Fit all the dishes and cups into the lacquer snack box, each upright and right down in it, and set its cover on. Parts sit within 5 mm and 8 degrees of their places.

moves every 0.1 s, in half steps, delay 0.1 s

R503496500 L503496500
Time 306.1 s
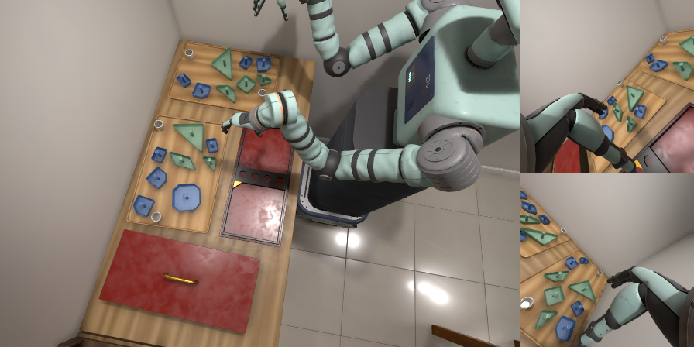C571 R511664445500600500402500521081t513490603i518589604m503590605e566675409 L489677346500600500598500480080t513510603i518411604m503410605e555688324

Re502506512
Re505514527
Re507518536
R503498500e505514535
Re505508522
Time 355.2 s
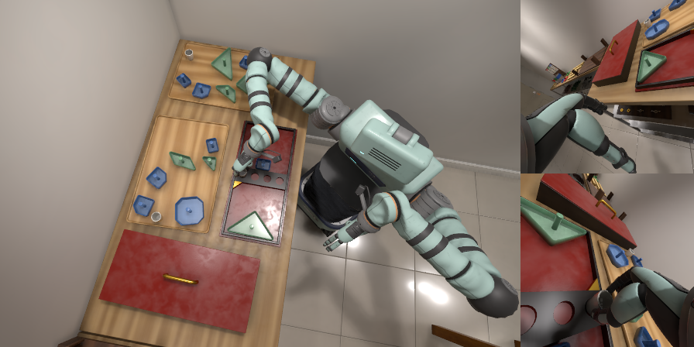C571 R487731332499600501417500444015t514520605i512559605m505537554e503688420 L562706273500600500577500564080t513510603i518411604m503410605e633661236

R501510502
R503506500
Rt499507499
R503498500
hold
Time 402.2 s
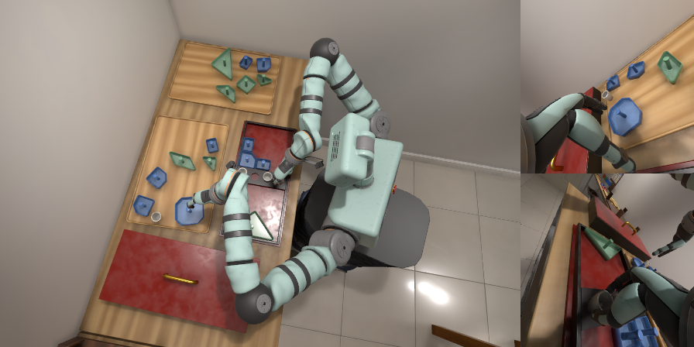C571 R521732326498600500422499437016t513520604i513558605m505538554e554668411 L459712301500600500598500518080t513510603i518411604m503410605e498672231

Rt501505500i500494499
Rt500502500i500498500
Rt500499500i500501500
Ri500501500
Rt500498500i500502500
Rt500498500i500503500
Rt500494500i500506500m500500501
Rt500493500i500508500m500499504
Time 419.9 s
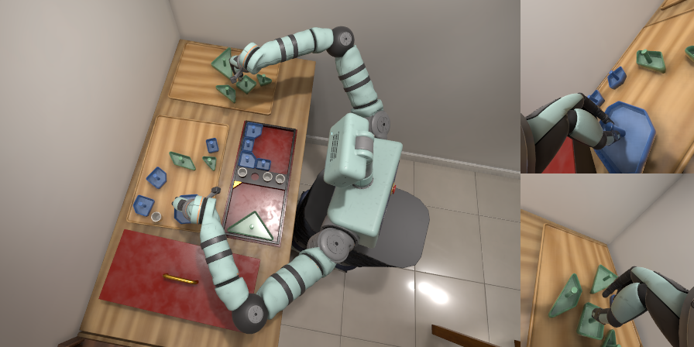C571 R481712423501600500448500586013t513521604i513557606m506536562e567668422 L443721301500600500594500467002t513472604i513451605m506463558e496684225

L568476560500508500500
L575490565500508500500t501493498m500500497
L576496567500508500500
L579496567502510499500
L579496567502510499500
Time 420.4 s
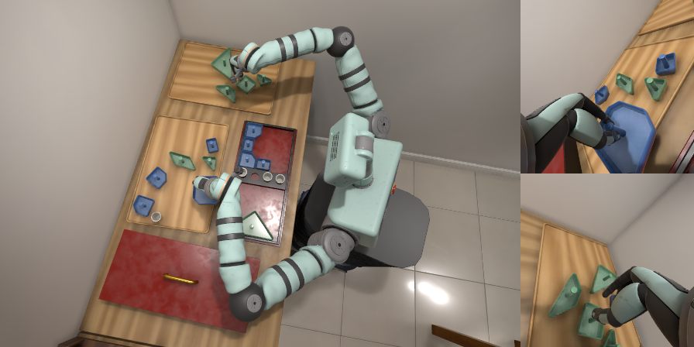C571 R481712423501600500448501586013t513521604i513557606m506536562e567668422 L461719317499600500592500460002t513472604i513451605m506463555e493679235

L579496567500508500500
L578496565500508500500
L578496568502510499500e495472572
L578496568502510499500
L578496565500508500500
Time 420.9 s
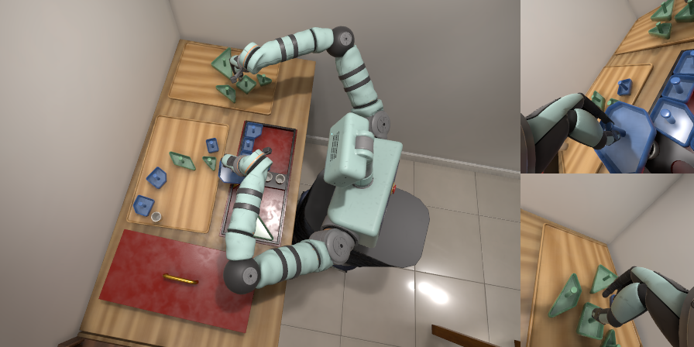C571 R481712423500600500448501586013t513521604i513557606m506536562e567668422 L485719338499600500588500452002t513472604i513451605m506463554e491671253

L578496565500508500500
L578496565502510499500
L577498564502510499500
L570500559502508499500
L556514545500506500500
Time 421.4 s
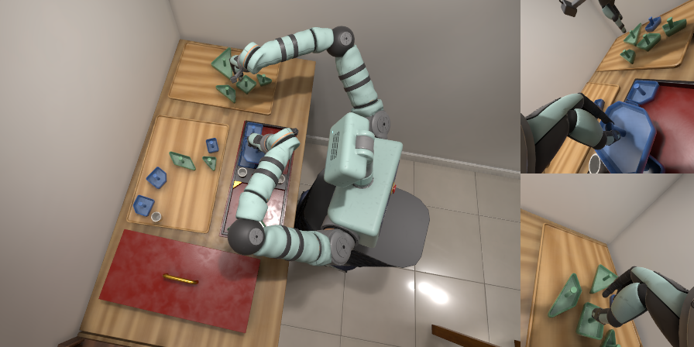C571 R482712423501600500448501586013t513521604i513557606m506536562e567668422 L504719355499600500584500445002t513472604i513451605m506463554e495664275

L536528527500504500500
L517526512
L505518503502502499500
L503508497
L502500496
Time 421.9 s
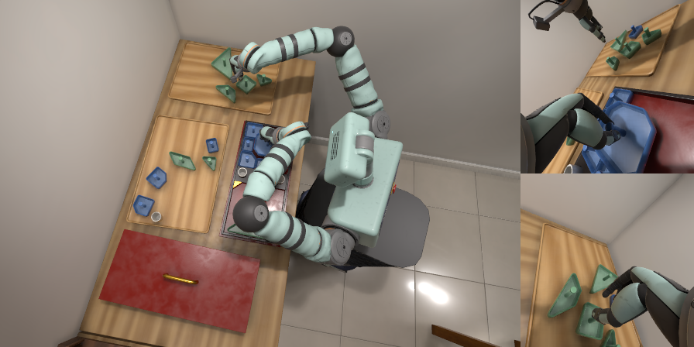C571 R481712424500600500448501586013t513521604i513557606m506536562e567668422 L510726361500600499582500443002t513472604i513451605m506463554e496666282

hold
hold
hold
hold
hold
L500496497
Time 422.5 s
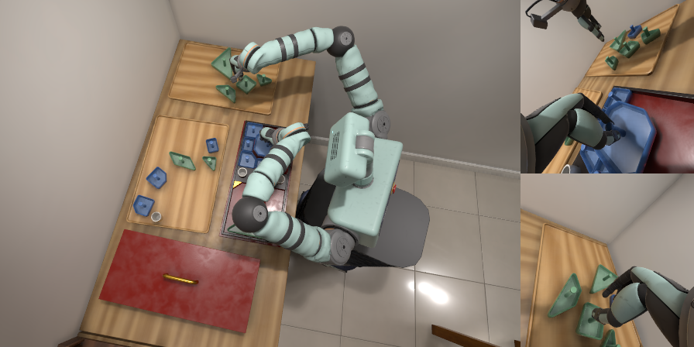C571 R482712424500600500448501586013t513521604i513557606m506536562e567668422 L510726360500600500582500443002t513472604i513451605m506463554e496666282

hold
hold
L497500497503498500500
L496504495506498501500
L499510496
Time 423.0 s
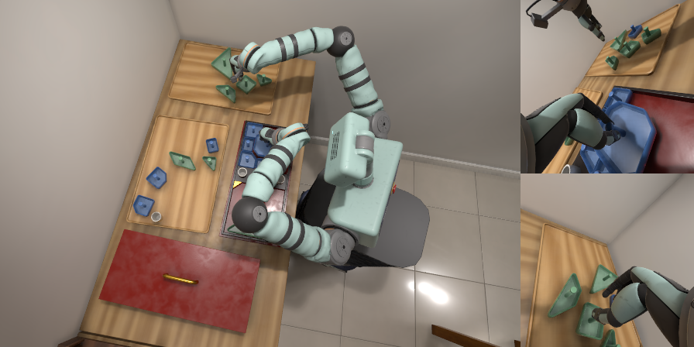C571 R482712424500600500448501586013t513521604i513557606m506536562e567668422 L510727360500600501583501444002t513472604i513451605m506463554e495667281

L500516497
L502518499
L502518499
L502514499
L503508497
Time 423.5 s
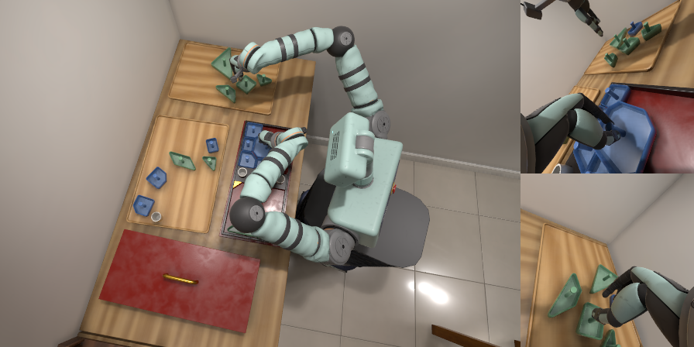C571 R482712424500600500448501586013t513521604i513557606m506536562e567668422 L509732360500600502583501444002t513472604i513451605m506463554e494669283

L502502496
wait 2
L502498499
Lt501495499i501505499
Lt500498500i500502500
Lt500501500i500499500
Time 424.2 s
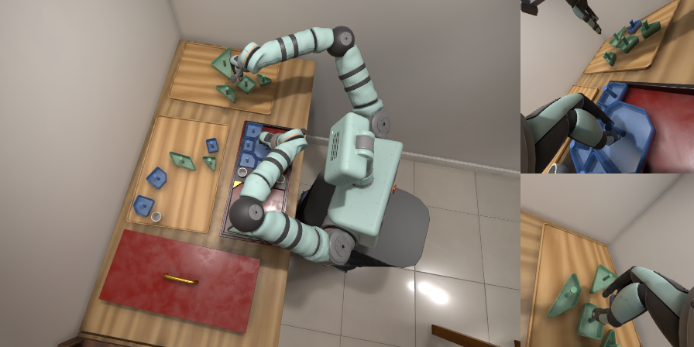C571 R482712424500600500448501586013t513521604i513557606m506536562e567668422 L509733360500600502583501444004t513473605i513450606m506463554e493670283

Lt500501500
Lt500502500i500498500
Lt500503500i500497500
Lt500506500i499493500m500500501
Lt500504500m500501503
Lt500503500m500500506
Li500498500
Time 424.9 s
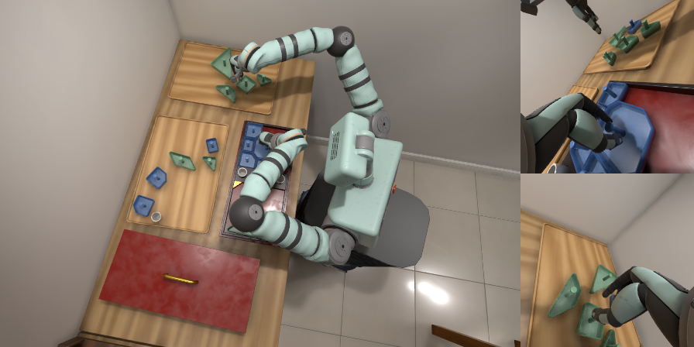C571 R482712424500600500448501586013t513521604i513557606m506536562e567668422 L509733360500600502583501444012t513478605i512443606m506464557e493670283

hold
Lm500500502
L502496499m500500502
L502486499
L499472498
L485460497
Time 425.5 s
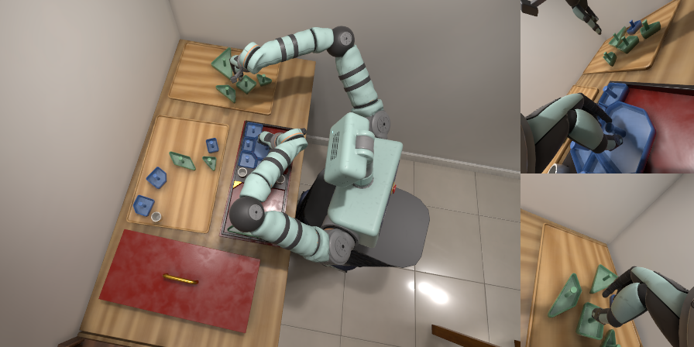C571 R482712424500600500448501586013t513521604i513557606m506536562e567668422 L509731360500600502582501443013t513479605i513442606m506464562e494669282

L466456500500498500500
L438472500
L410488502498496501500
L395496502498494501500
L392498502500496500500
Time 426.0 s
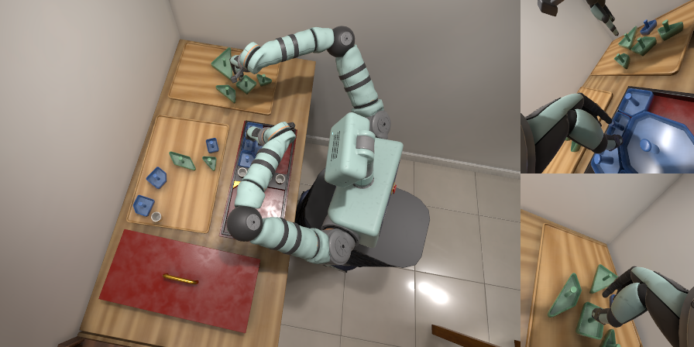C571 R481712424500600500448501586013t513521604i513557606m506536562e567668422 L489725361500600501584500446013t513479605i513442606m506464562e490673276

L392498502500496500500
L393498503498494501500
L400500502
L413504502501496502500
L442508502
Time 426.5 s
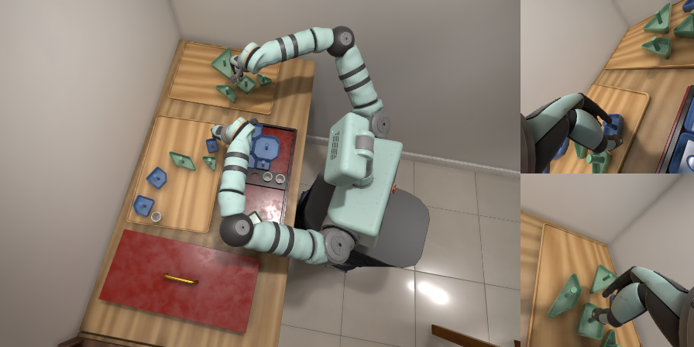C571 R482712423500600500448501586013t513521604i513557606m506536562e567668422 L461725362501600500586499450013t513479605i513442606m506464562e486682275

L470510502
L489506499500500503500
hold
hold
hold
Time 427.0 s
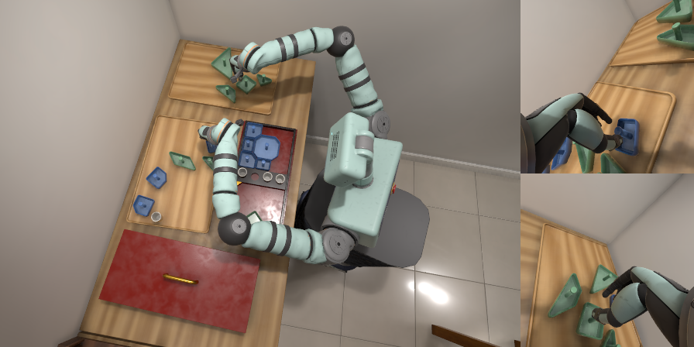C571 R482712423500600500448500586013t513521604i513557606m506536562e568668422 L457727362500600500586500450013t513479605i513442606m506464562e485684275

hold
hold
L504496499
hold
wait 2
L502504499
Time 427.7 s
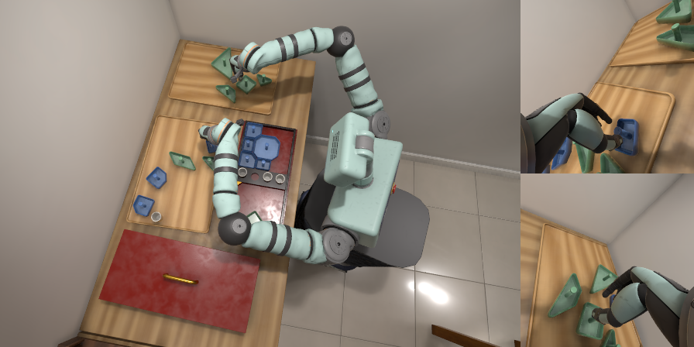C571 R482712423500600500448501586013t513521604i513557606m506536562e567668422 L457727362500600500586500450013t513479605i513442606m506464562e485684275

L500514497t500499500i500502500
L502520496t500495499i500506499
L502520496t500497500i500503500
L502516499t500495500i500505500
L502510499i501504500
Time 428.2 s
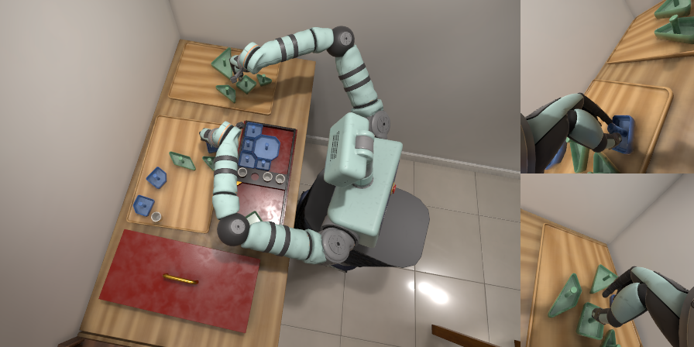C571 R481712423500600500448501586013t513521604i513557606m506536562e567668422 L457733362500600500586500450007t513475604i513446606m506464562e484686275

Lt500496500i501506500
Lt500496500i501505500
Lt500496500i500504500
Lt500497499i500504499
L502496499t501493498i501507497m500500498
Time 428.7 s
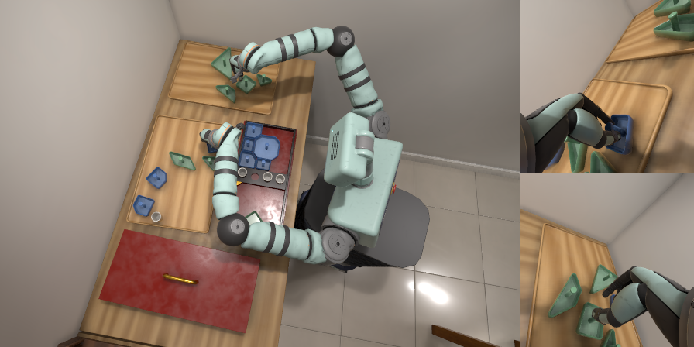C571 R482712423500600500448501586013t513521604i513557606m506536562e567668422 L457733362500600500586500450002t513472605i513451606m506464562e484687275

L502486499m500500497
L503472497t500491498i501508498
L510452497i501508498m500500497
L520436496500502500500
L545442494500508500500t501492498m500500497
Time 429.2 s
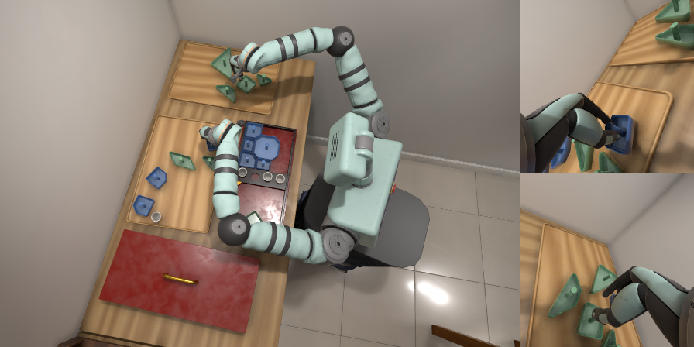C571 R481712423500600500448501586013t513521604i513557606m506536562e568667422 L459724362500600500586500449001t512472605i513451606m506463558e485682275

L570460494500512500500
L590476493500516500500
L602490491499518498500m500500498
L603498489499518498500
L603498489500518500500
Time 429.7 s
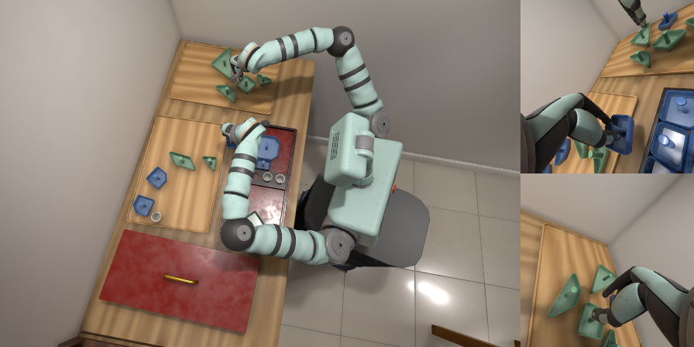C571 R482712423500600500448501586013t513521604i513557606m506536562e567668422 L482719360499600500578500437001t513472605i513451606m506463555e488675271

L604498491499518498500
L604496491500518497500
L606496490500518497500
L606498490499518498500
L602500491499518498500
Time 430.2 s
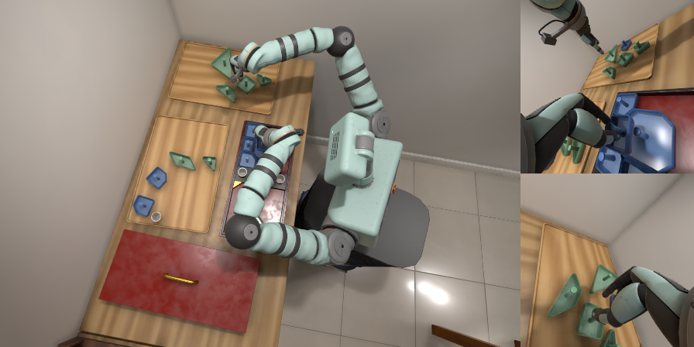C571 R482712423500600500448501586013t513521604i513557606m506536562e567668422 L513719358499600500565500424001t513472605i513451606m506463555e492669274

L594502492499516498500
L573516494502512499500
L547528494502508499500
L523528496
L509520498499502498500
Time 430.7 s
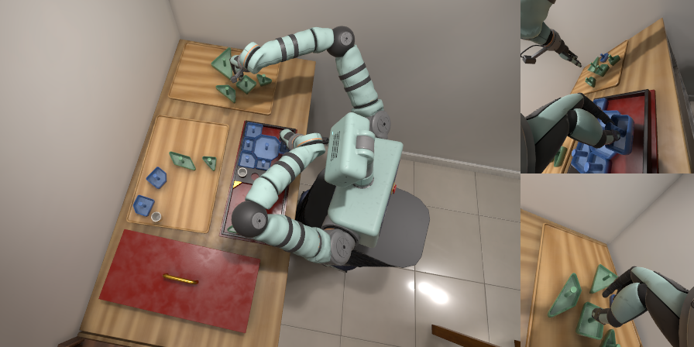C571 R482712424500600500448501586013t513521604i513557606m506536562e567668422 L527724357500600500558501419001t513472605i513451606m506463555e495666280

L503508497
hold
hold
L502500499503498500500
L500506500504496502500
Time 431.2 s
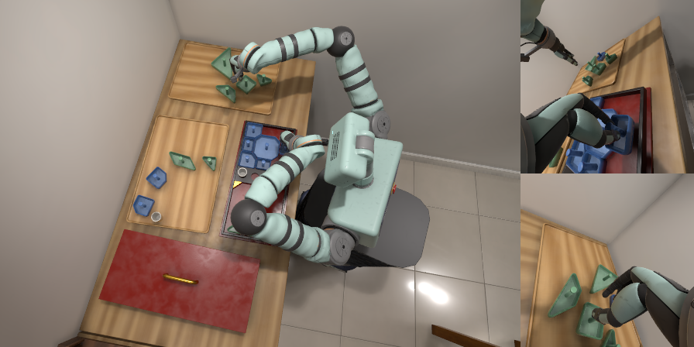C571 R482712423500600500448501586013t513521604i513557606m506536562e567668422 L528726357500600501558500419001t513472605i513451606m506463555e495667281

L500512500
L502516499
L502520499
L502518499
L503514497
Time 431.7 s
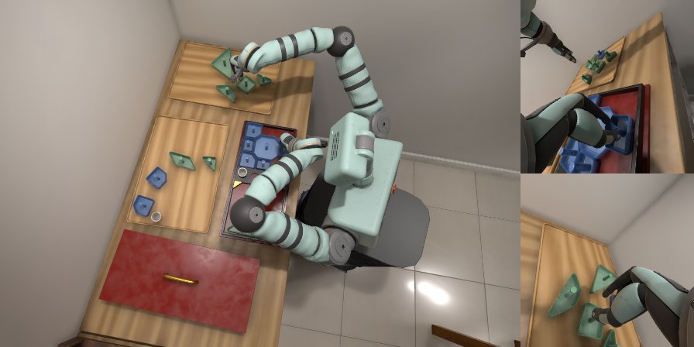C571 R482712424500600500448501586013t513521604i513557606m506536562e567668422 L527731357500600501559501420001t513472605i513451606m506463555e494669283

L502510496
L500504497
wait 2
Lt501494498i501506498m500499500
Lt500498499i500502499m500499500
Lt500501500i500499500m500501500
Lt500501500i500498500m500501500
Lt500502500i500498500
